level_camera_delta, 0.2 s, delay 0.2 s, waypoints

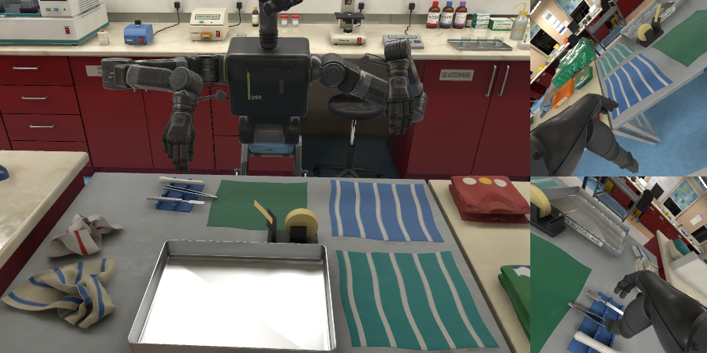R -220 597 1093, 0 100 0, -16 0 -99, 47, tips 15 14 124, 24 78 126, 6 76 125, -10 40 66, -21 39 60. L 391 567 1302, 0 100 0, 5 0 100, 96, tips 15 12 123, 21 -106 124, 4 -106 125, -13 -107 122, -28 -104 102. Base. Camera 1520, 0 51 86, 100 0 0

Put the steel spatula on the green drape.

R474525489500500500493t500504500i500495500m500497500r500500500l500499500 L500500500500500500500 B500500500
